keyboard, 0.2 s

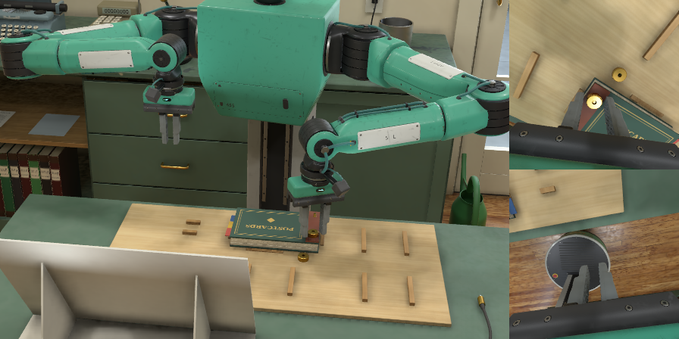R -183 762 1648, 0 100 1, -99 0 11, 15. L 139 860 1410, 0 100 0, -96 0 -29, 31. Base. Camera 915, 1 45 89, 100 -2 0

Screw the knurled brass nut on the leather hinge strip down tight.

L> a1 q24
